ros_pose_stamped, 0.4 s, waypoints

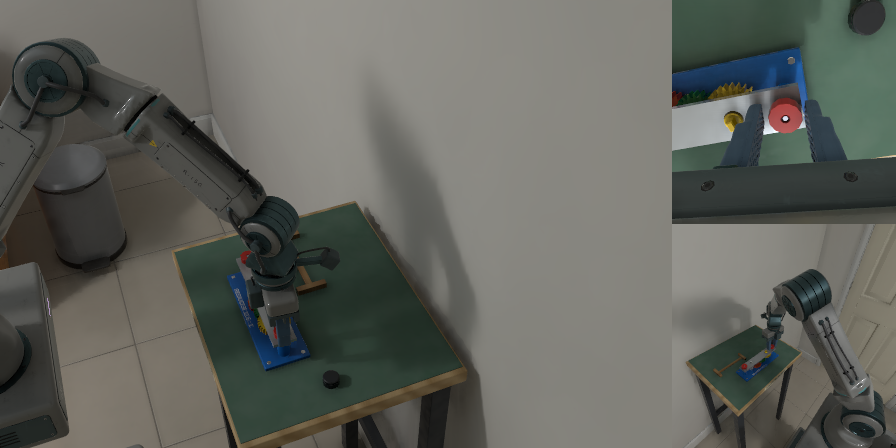R 532 -142 65, 1 0 -100, -11 -99 0, 33. Base. Camera 333 -948 1014, 26 70 -66, 93 -37 -2
pose: {position: {x: 0.5318, y: -0.1416, z: 0.0648}, orientation: {x: 0.998, y: -0.055, z: 0.003, w: 0.001}}
gripper: {position: 0.0334}
base: {forward: 0.0000, left: 0.0000, turn_left: 0.000}

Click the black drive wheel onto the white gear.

pose: {position: {x: 0.5378, y: -0.1508, z: 0.0838}, orientation: {x: 1.000, y: 0.002, z: 0.003, w: 0.001}}
